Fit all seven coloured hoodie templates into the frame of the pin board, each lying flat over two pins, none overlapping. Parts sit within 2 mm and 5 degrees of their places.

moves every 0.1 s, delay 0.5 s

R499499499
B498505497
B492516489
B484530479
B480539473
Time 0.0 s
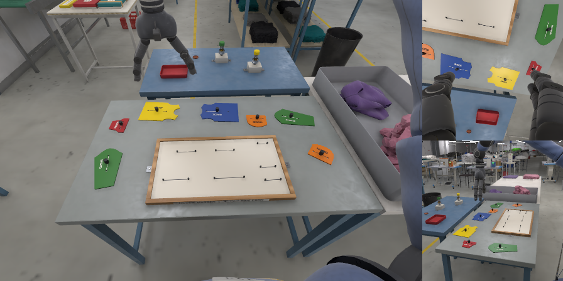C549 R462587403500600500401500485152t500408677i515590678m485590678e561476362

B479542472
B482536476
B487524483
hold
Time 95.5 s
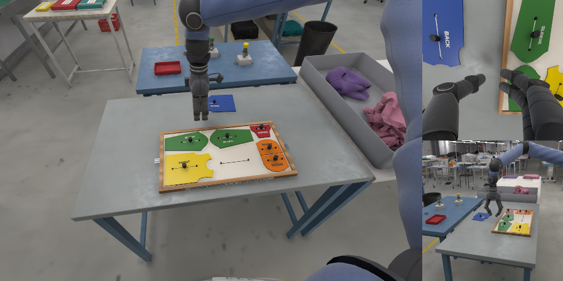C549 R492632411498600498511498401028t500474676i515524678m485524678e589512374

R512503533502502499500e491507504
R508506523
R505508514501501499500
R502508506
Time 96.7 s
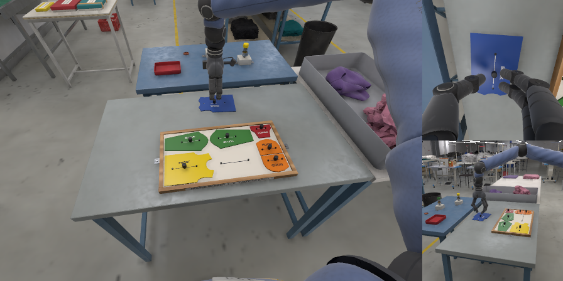C549 R504636441500600500506500400028t500474676i515524678m485524678e584516376

R499513499t500502500i500497500m500498500
R499512499i500497500
R499508499501500501500t500501500i500499500m500499500
Rt500503499i500498499m500497499
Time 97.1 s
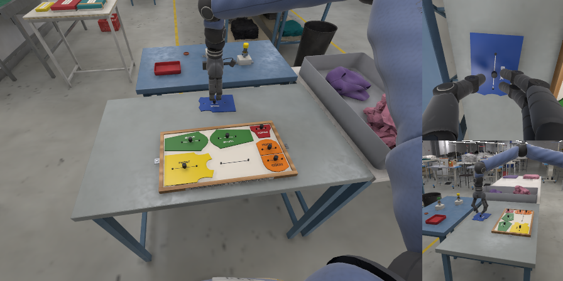C549 R504639441501600500506500400025t500476676i515523678m485523677e584517377

R499499498t500503500i500498500m500497500
Rt500501500i500499500m500499500
Rt500503499i500497499m500498499
Rt500504500i500496500m500496500
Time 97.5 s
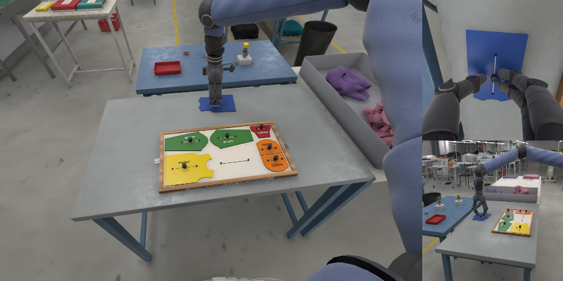C549 R504644441500600500506500400023t500476676i515521678m485522678e584521377

hold
Rt500503501i500497501m500497501
Rt500503501i500496501m500496501
Rt500504500i500496500m500496500
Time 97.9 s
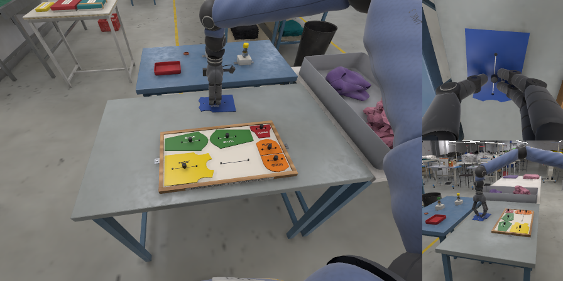C549 R504644441500600501506501400018t500479676i515519677m485520677e585521377

Rt500505500i500495500m500495500
Rt500505500i500494500m500494500
Rt500499500i500499500m500495500
Rt500501499i500498499m500499499
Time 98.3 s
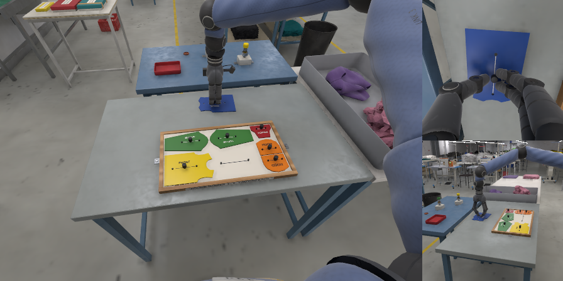C549 R504644441500600500506501400008t500484677i515514678m485515678e585521377

Rt500504498i500496498m500498498
Rt500507498i500495498m500497498
Rt500505498m500498499
hold
